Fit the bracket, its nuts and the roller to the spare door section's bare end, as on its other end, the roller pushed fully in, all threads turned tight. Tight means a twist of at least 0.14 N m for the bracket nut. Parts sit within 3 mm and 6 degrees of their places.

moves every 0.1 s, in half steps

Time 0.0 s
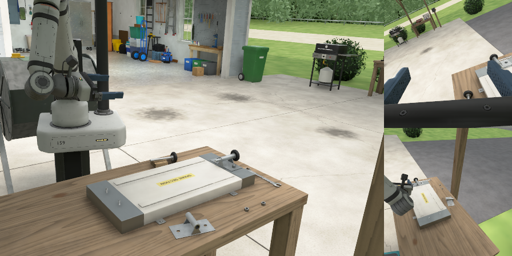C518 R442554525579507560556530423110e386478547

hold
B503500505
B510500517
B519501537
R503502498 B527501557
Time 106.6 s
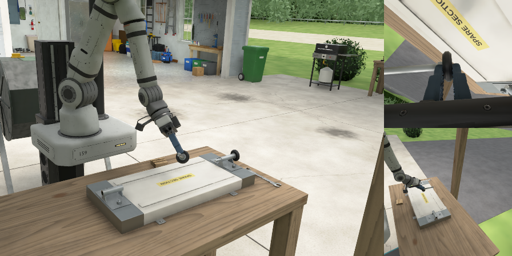C518 R499607511552573456508547588012e437478550

R464488394470458521500
R458488395470456521500
R450490397470454524500
R443490397469454526500
R434492402466454530500
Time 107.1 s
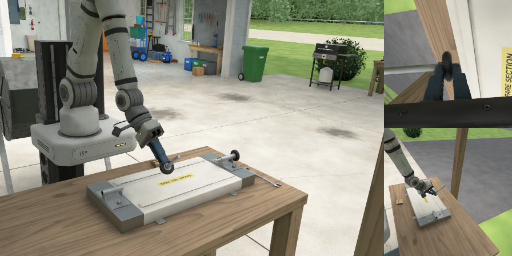C518 R486605482554573458462565566012e427478536

R427494406465452531500
R417498413466450533500
R411500419468448536500
R403500428469448538500
R397502438468446541500
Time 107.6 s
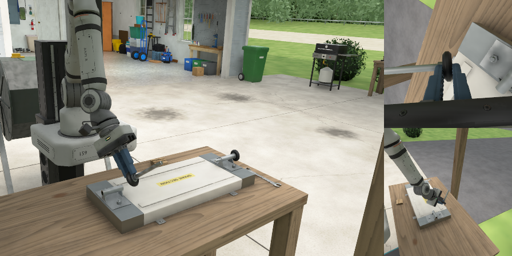C518 R462604460549577460421559517012e416478526

R390506451470444544500
R386508460473444547500
R381508475476442548500
R380510489479442548500
R389510502481444545500
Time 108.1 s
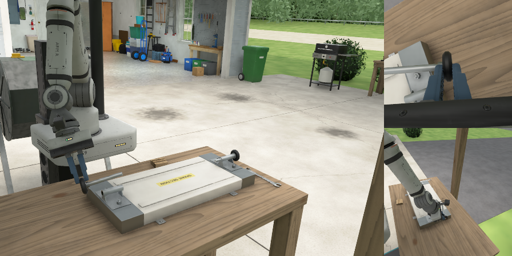C518 R434607452536586463409523465012e405478523

R405508510487452539500
R433506512493466529500
R460504511496478518500
R482504508499488510500
R491502505498494505500
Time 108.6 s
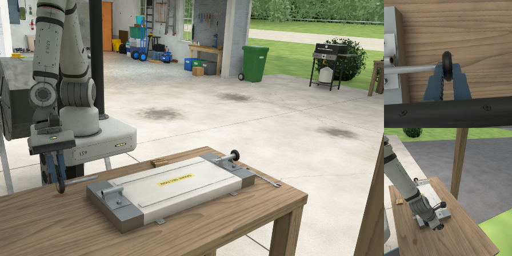C518 R418608454525590465421499439012e400477525

hold
hold
hold
R503506496
R504512495
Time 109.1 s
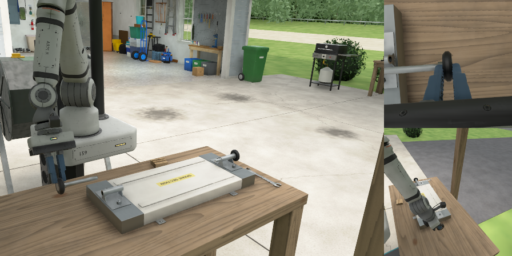C518 R418609454525590465421498438012e400477524

R509524491
R511532487501500497500
R510536485
R510534485
R509526491
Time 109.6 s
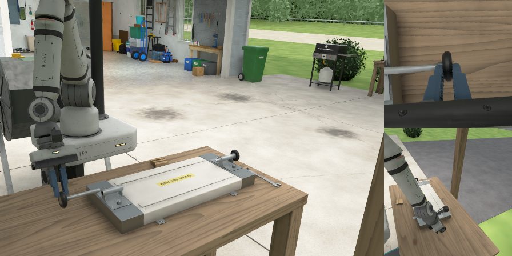C518 R420618451526590466421499438012e401482514

R506516494
R501508497
R499502498
hold
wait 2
R501500502
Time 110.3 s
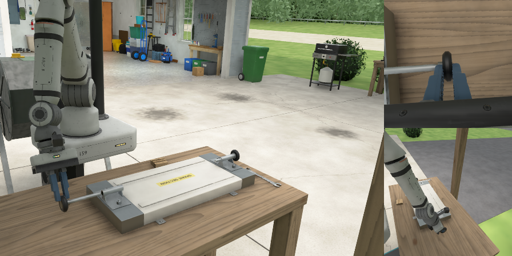C518 R421620450526590466421499438012e402484511

R504500503498500501500
R506500503
R507500505
R507500508
R509500509
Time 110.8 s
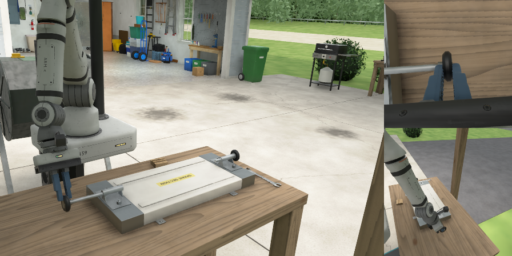C518 R422620451525590465421498438012e403483512

R509500509
R508500507
R505500504
hold
hold
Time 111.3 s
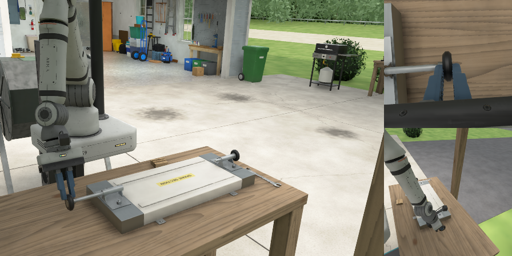C518 R424620453526590465421499438012e404483512

hold
R504498503
R511498508
R522498515
R529500523
R532500525
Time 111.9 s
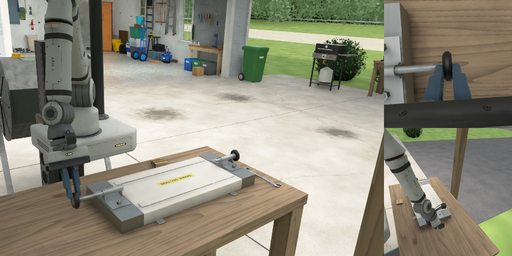C518 R428620456525590465421498438012e406482514

R535500526
R535500526
R535500526
R531498524
R527498519
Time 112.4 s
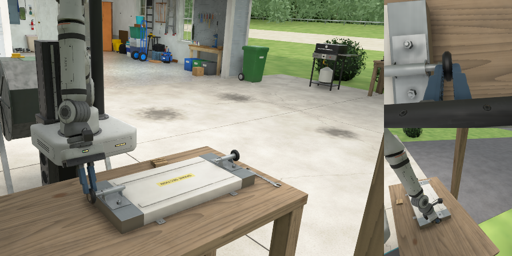C518 R437620463525590465421498438012e411481517

R520500516
R515500510
R510498506
hold
R505498502500500500500
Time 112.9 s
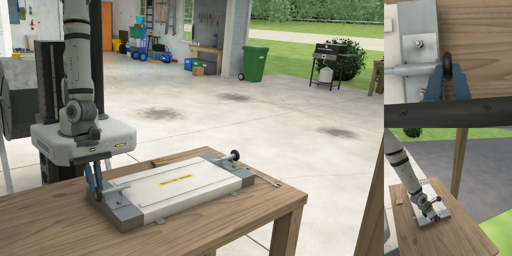C518 R440620466525590466421499438012e413481519

hold
hold
R501500502500500500500
hold
hold
hold
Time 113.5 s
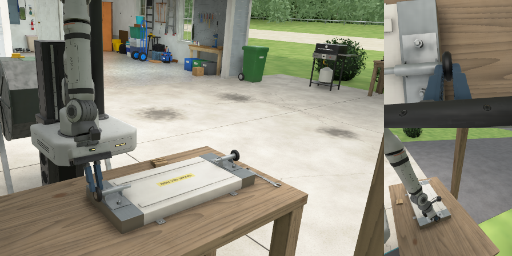C518 R440620466525591466421498439012e413481519

hold
hold
hold
R500500500
R500500500500500500514
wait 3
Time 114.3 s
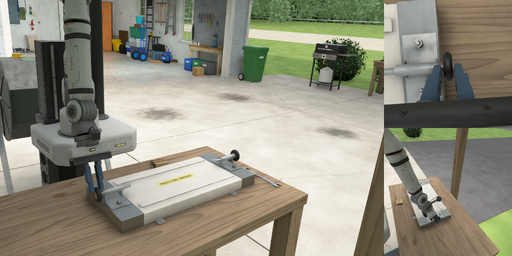C518 R440620466525591466421498439022e413481519

hold
hold
hold
R501496502
R500490504
R498480508
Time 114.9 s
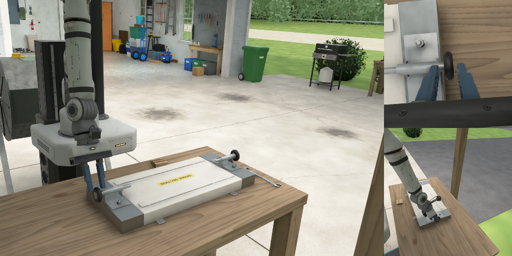C518 R440619466525591466421498439026e413480520

R494472510500500500503
R491466512
R490462510500500500503
R494462506
R497466502500500500504
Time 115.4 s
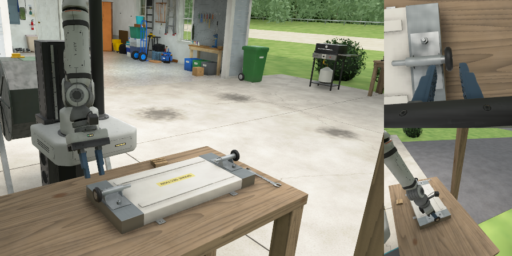C518 R438609468525590465421498439035e409476530

R500468500
R500466500502500499506
R502462499
R502458499500500500506
R501454502
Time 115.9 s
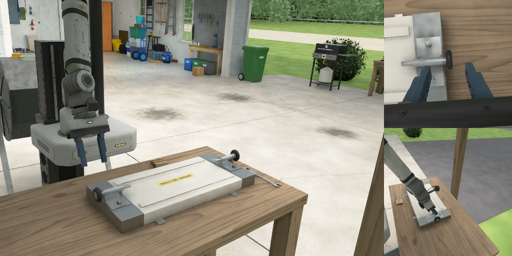C518 R438599468526590465421498439048e406472540

R498452501
R496458500
R497470499501500502500
R498482501
R500492500500500500503
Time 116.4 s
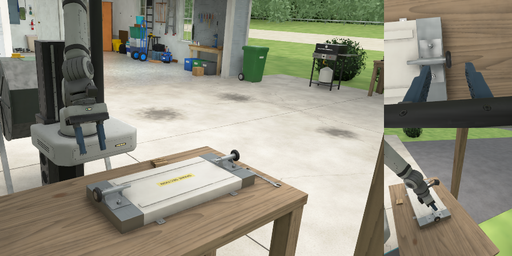C518 R438591468525590465421498439048e403471549

hold
hold
hold
hold
hold
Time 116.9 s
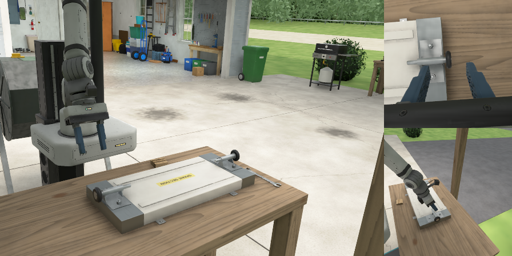C518 R438590468525590465421498439051e402471549

hold
hold
hold
hold
hold
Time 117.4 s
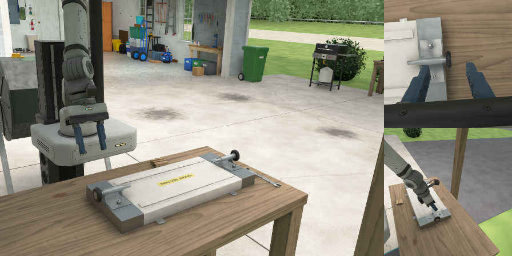C518 R438590468525590465421498439051e402471549

done
